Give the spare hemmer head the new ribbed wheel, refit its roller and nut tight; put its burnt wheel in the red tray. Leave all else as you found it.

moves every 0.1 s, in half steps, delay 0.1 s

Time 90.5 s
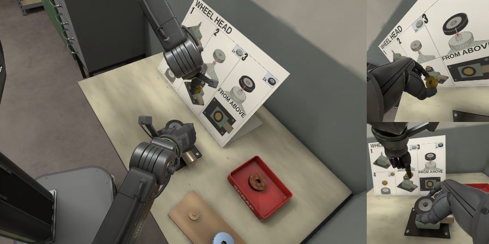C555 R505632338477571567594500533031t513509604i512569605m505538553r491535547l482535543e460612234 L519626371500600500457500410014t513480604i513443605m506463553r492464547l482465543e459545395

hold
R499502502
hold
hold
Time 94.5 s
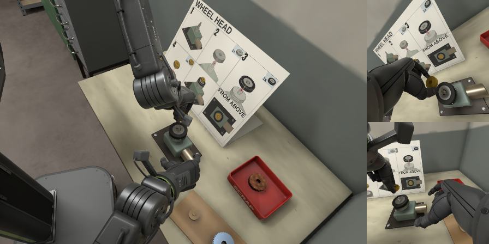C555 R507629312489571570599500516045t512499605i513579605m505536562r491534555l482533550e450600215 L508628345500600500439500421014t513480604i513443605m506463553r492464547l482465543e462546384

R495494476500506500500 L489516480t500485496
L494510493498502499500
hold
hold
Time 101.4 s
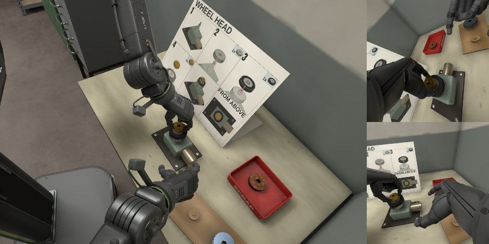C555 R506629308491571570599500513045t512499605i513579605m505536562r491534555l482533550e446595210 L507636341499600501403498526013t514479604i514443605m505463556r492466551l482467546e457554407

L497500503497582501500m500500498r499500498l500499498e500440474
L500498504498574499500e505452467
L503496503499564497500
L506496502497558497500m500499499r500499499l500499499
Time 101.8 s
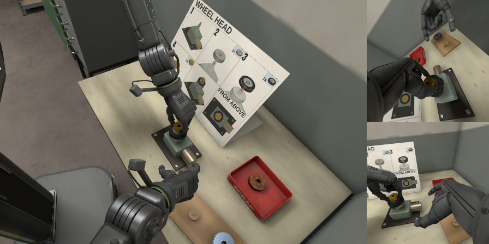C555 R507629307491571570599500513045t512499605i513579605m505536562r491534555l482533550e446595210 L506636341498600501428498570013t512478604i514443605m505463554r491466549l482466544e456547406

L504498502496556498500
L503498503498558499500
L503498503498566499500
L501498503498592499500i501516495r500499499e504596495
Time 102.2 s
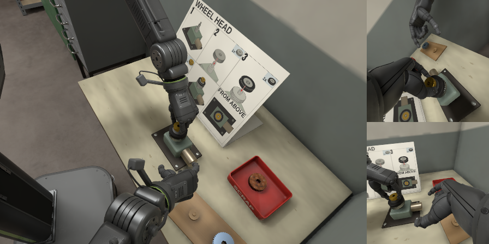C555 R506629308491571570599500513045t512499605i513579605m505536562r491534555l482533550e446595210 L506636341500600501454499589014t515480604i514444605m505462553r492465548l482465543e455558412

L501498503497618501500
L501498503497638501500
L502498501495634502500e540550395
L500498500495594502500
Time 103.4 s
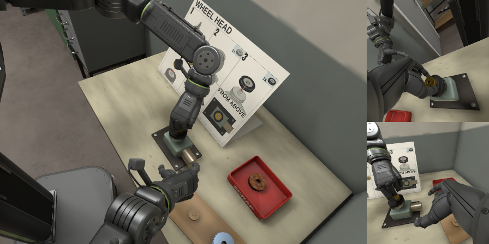C555 R506629308491571570599500513045t512499605i513579605m505536562r491534555l482533550e446595210 L506636341499600500550500587014t516479604i514443605m505462553r492464547l482465543e460575398

L501498498501456498500i500499500
L501498498500414500500t500501500i500499500e475480570
L498498499500378500500t499501500i500498500
L495498502498360499500t499503500i500497500e469424578
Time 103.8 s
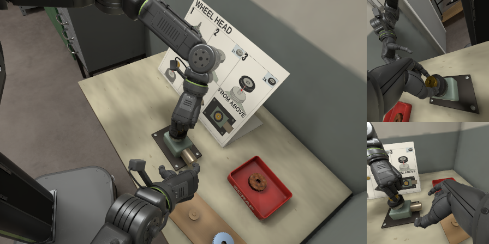C555 R507629307491571570599500513045t512499605i513579605m505536562r491534555l482533550e446595210 L507636341500600502531498595017t516482605i513441606m505462553r492464547l482465543e458574403

L493496501494380498500
L494494499493414497500i500498500m500501502r500500501l500500501
L494496498494444499500t499500500m500501505r500501503l500501503
L496498498496460500500t498500500l500502505e503438482
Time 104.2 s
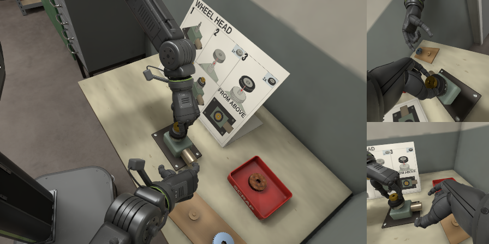C555 R506629308491571570599500513045t512499605i513579605m505536562r491534555l482533550e446595210 L507636341500600502465499594021t515484605i513438606m505462553r492464547l482465543e454562413

L496498500497464501500i499500500m500500505r500501505l500501503
L497498501500466500500t498500500m500500505
L496498500500466500500r500500503l500500501
L495498502502468501500r500500502e509412419
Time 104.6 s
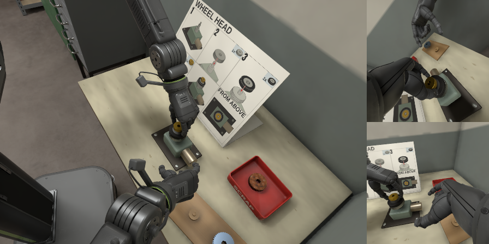C555 R507629308491571570599500513045t512499605i513579605m505536562r491534555l482533550e446595210 L507636341500600500445500583021t513484605i513437606m505463560r492466552l482466547e455551408

L494498504502466501500m500500501r500500502l500500501
L493500501501450503500l501500501e498520519
L496500500500424500500l501501502
L503496503499400497500l500500501e501584548
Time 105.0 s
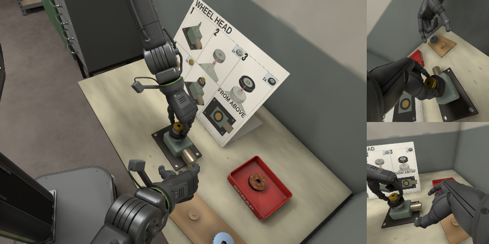C555 R506629307491571570599500513045t512499605i513579605m505536562r491534555l482533550e446595210 L506636341498600501430498571021t513484605i513437606m505464562r492466555l482467548e456542401

L507492505499378493500l500500501
L506492502499364493500l500500501e522570475
L501496498500356496500e530552439
L498498499501352498500t500496500i500504500e536526405
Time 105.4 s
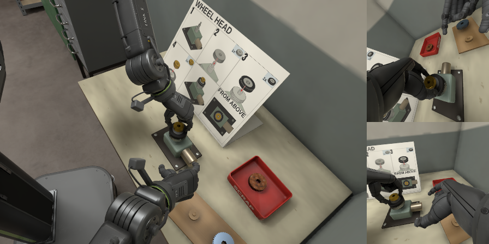C555 R506629308491571570599500513045t512499605i513579605m505536562r491534555l482533550e446595210 L507636341499600500401499517021t513484605i512437606m505464562r492466555l482467550e457554406

L496498500503350499500t500495500i500506500e535490372
L494496499503362499500t500495500e528470364
L494496499503408499500t500497499i500504499
L496496500503468499500t501491498i501510497m500500498r500500499l500500498
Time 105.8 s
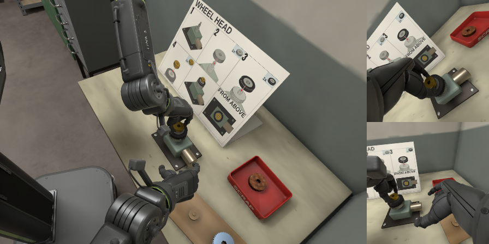C555 R507629308491571570599500513045t512499605i513579605m505536562r491534555l482533550e446595210 L507636341499600499420499440016t512481605i513441606m505464562r492466555l482467550e462556389

L497498503503540499500t502485496i503517495m500500497r500500497l501500498
L495498502502594501500t502485496i503518494
L495498502500628500500t501484496i502518495m500500497r500500498l501500498e477504605
L496498500500644500500t500483495r500500498e467528627
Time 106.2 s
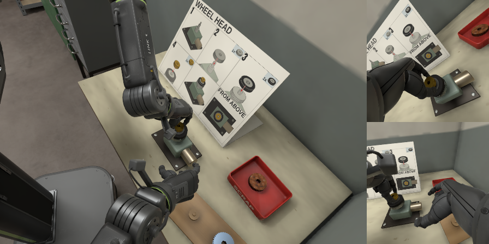C555 R507629308491571570599500513045t512499605i513579605m505536562r491534555l482533550e446595210 L507636341500600500418500442014t514479604i514442605m505463559r492466553l482467548e462552388

L496498500500648500500m500500497r500500498l500500498
L495498502499646497500r500500498l500500498
L497498503499626497500
L497498503498604499500m500500498r500500498l500499498
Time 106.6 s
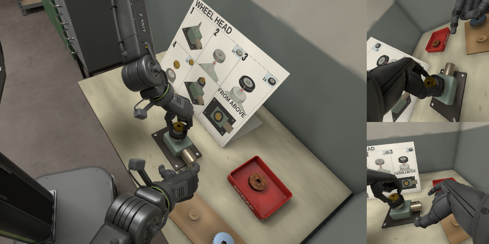C555 R506629308491571570599500513045t512499605i513579605m505536562r491534555l482533550e446595210 L507636341499600501402499518013t514479604i512442605m505463556r492466551l482467546e457555406

L497498503497588501500
L497498503497578501500e503444467
L502496501497568497500t500485496m500499498r500499499l500499499
L504496502497560497500
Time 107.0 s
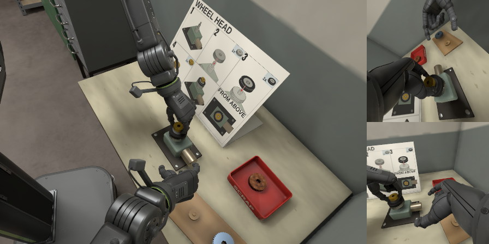C555 R507629307491571570599500513045t512499605i513579605m505536562r491534555l482533550e446595210 L506636341498600501426498567012t512477604i512441605m505463554r492466549l482466544e455548407

L502496501497556497500e490596554
L499498502498556499500t499485496i503516495r499499499e487618555
L501498503498558499500t499486496i503513496
L501498503500578500500t498487497i502512497
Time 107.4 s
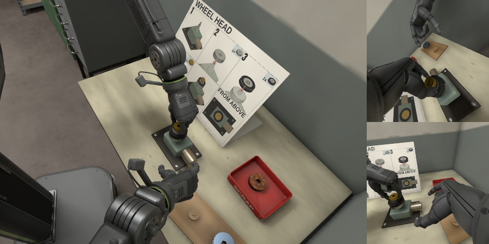C555 R506629308491571570599500513045t512499605i513579605m505536562r491534555l482533550e446595210 L506636341500600501452499588014t514480604i513443605m505462553r492465548l482465543e454557412

L499498502499608502500t498486496i501513496
L499498502497632501500t499482495i502516495e529576432
L499498502495642502500t499485496i502514496
L498496499495606502500t499494499i501506499
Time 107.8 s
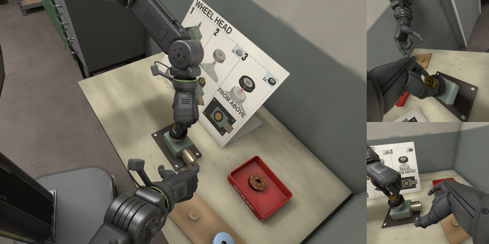C555 R506629307491571570599500513045t512499605i513579605m505536562r491534555l482533550e446595210 L506636341500600503503497600014t514479604i513443605m505462553r491464547l482465543e456572410

L498496499497554501500t500501500i499500500e520508448
L498498499500480500500t499502500i500499500
L497498501500420500500t498502500i500499500e478476562
L497498503500378500500t499502500i500498500
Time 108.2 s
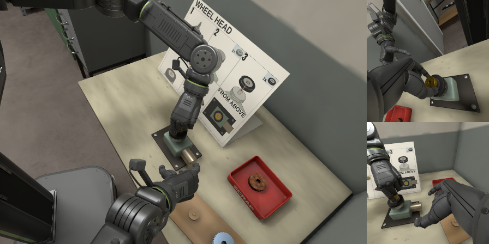C555 R507629308491571570599500513045t512499605i513579605m505536562r491534555l482533550e446595210 L507636341500600500542500591017t515482605i513441606m505462553r491464547l482465543e459575401

L497498503498360499500t500503500i500497500e470422574
L496496500496378498500t500502500
L494494498494410499500
L494496498494436499500t499500500m500501504r500500501l500500501e503414484
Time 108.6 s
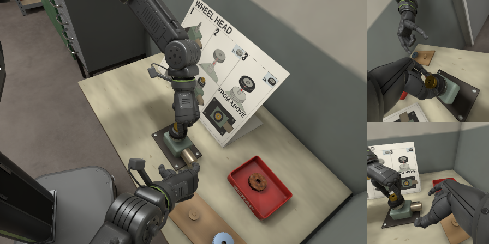C555 R506629308491571570599500513045t512499605i513579605m505536562r491534555l482533550e446595210 L507636341500600502474498597021t514484605i513438606m505462553r491464547l482465543e455565412

L494498498498450499500m500502506r500501505l500501504
L497498501498454499500i499500500m500501506r500500504
L497498503500456500500m500500505r500501502l500501502e510404426
L492500503501450503500m500499504r500500502l500500501
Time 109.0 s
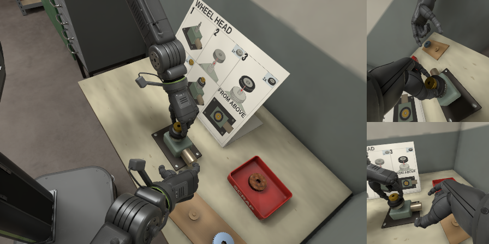C555 R507629308491571570599500513045t512499605i513579605m505536562r491534555l482533550e446595210 L507636341500600500444500583021t513484605i513438606m505464558r491465551l482466546e456550408

L491500501501428503500l500500501
L496498500500402500500r500500502e500572541
L505494504498376495500r500500502l501500501e507574518
L507492503499362493500l501500501
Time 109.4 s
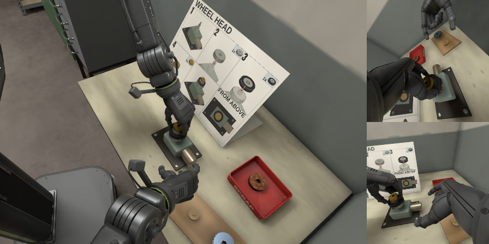C555 R506629307491571570599500513045t512499605i513579605m505536562r491534555l482533550e446595210 L505637341497600502418497557021t513484605i512438606m505463562r491465553l481466548e456548406

L504492500501354494500
L501494498502352496500t499498500i500503500r500501501l500501502e536534415
L498498499503350499500t499495500i500506500e536498380
L496498500503354499500t500495500e530478365
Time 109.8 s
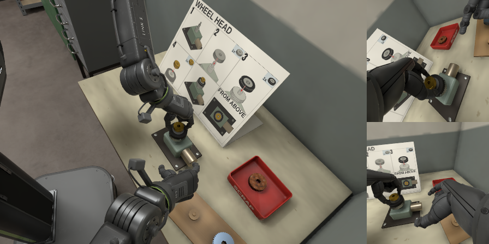C555 R506629308491571570599500513045t512499605i513579605m505536562r491534555l482533550e446595210 L507636341499600499402499483021t513484605i512438606m505463562r491466555l482467549e459557401

L496498500503392497500t500499500e518472388
L494496499503446497500t501493499i501509498m500500499l501500499
L495496502503518499500t501487497i502515496m500500497r500500497l501500498e498490506
L495498502502580501500t502483495i503520493
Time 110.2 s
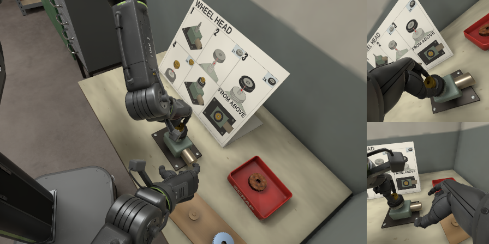C555 R507629307491571570599500513045t512499605i513579605m505536562r491534555l482533550e446595210 L507636341500600499432500427015t512480605i512441606m505463562r491466555l482467550e463554384

L495498502499622502500t501485496i503519494m500500497l501500498e480498598
L493498501499642502500t500483495i503520494m500500497r500500498l501500498e469526628
L495498502500648500500t499482495r500500498
L495498502501648498500m500500497r500500498l500500498
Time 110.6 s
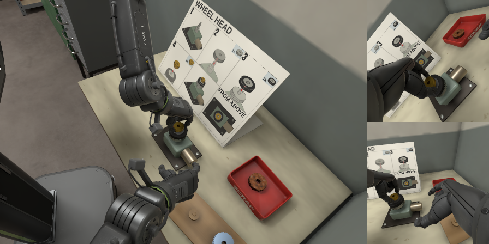C555 R506629308491571570599500513045t512499605i513579605m505536562r491534555l482533550e446595210 L507636341499600500404499472013t514479604i513442605m505463558r492466552l483467547e461553396

L497496503499632497500
L497498503498610499500t499485496i502517495m500500498r500500498l500500498
L497498503498590499500t499488497i502515496m500500498r500499498e494452493
L497498503498580499500t500489497i502514496r500499498l500499499e501438468
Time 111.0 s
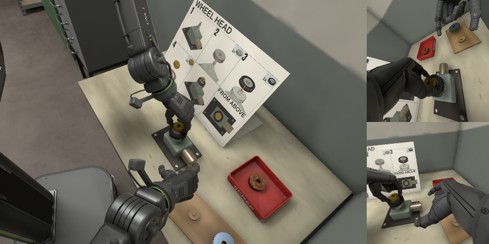C555 R506629308491571570599500513045t512499605i513579605m505536562r491534555l482533550e446595210 L506636341499600501411498545013t513479604i513442606m505463555r492467550l482467545e456553408

L498496504496570498500t500491498i502513497m500499498l500499499e501460477
L502496501497562497500t500492498i502512497r500499499
L504496502497556497500t500490497i502515496r500499499l500499499
L501496503498556499500i502513497e488612558
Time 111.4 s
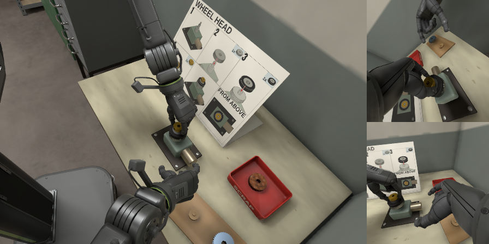C555 R507629307491571570599500513045t512499605i513579605m505536562r491534555l482533550e446595210 L506636341499600501436499577014t513480604i513442606m505462553r492466548l482466544e456547406

L498496504498556499500t500483496i502515496r500499499
L500498504498566499500t500480494i503517494l500499500
L499498502498592499500t499481495i502518494
L499498502499620502500t498484496i501517495
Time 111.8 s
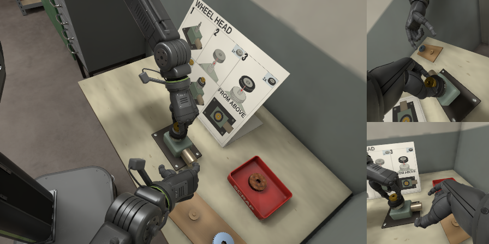C555 R507629308491571570599500513045t512499605i513579605m505536562r491534555l482533550e446595210 L506636341500600501464499593014t514480604i514443606m505462552r492464547l482465543e454563413

L499498502497638501500t498483495e534564415
L499498502496630500500t498485496i502515495
L500496500496590500500t497489498i502512497
Lt496492498i502510497
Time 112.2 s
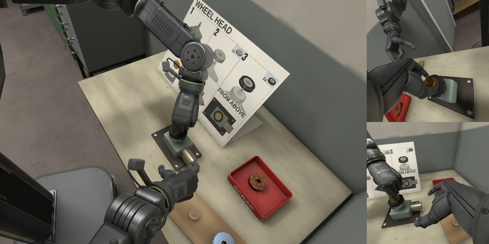C555 R506629308491571570599500513045t512499605i513579605m505536562r491534555l482533550e446595210 L506636341500600501531499595014t515479604i512443606m506462552r492464547l482465543e458575404

Lt496492498i502509498m500500501
Lt495492498i501508498
Lt496488497i501511497r500500501
Lt497487497i501513497
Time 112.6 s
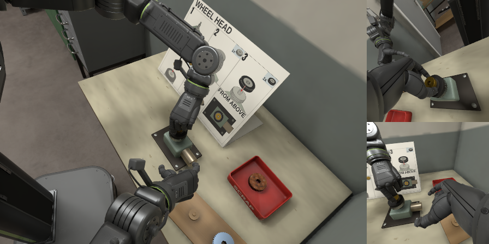C555 R506629308491571570599500513045t512499605i513579605m505536562r491534555l482533550e446595210 L506636341500600499550501587015t514480605i513443606m505462553r492464547l482465543e460576399

L500498500502494501500t499495499i501505499r499500500
L500498500502486501500t500501500i500499500r500500499
L500498500503452499500t500501500e487488540
L500498500501410498500t500502500i500498500
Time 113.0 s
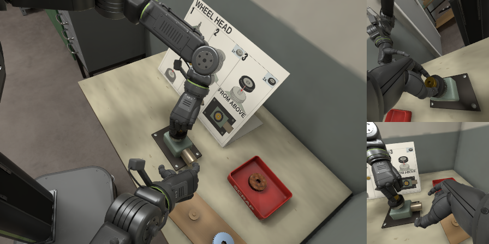C555 R506629308491571570599500513045t512499605i513579605m505536562r491534555l482533550e446595210 L506636341500600500548500588016t515481605i513442606m505462553r491464548l482465543e460576399

L497498501501376498500t500502500i501498500e462454593
L495498502498360499500t500503500i500497500
L495496502496380498500t500502500i500496500m500501502r500500501l500500501e483412540
L494494498494410499500t499500500m500501505r500503503l501502503e495406507
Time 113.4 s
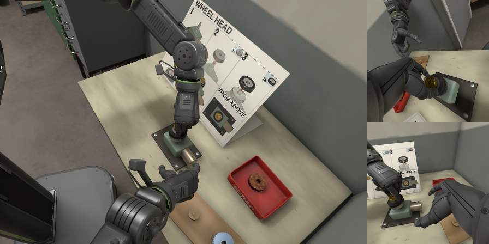C555 R507629308491571570599500513045t512499605i513579605m505536562r491534555l482533550e446595210 L507636341500600503492497600020t514484605i513440606m505462553r492464547l482465543e455570411

L494496498494438498500i500499500m500500505r500501505l500501503
L496498498496452498500t499499500m500500505r500501503l500501504
L497498501498456499500m500500504r500500502l500501503
L497498503500458500500t499500500r500500502e511402424
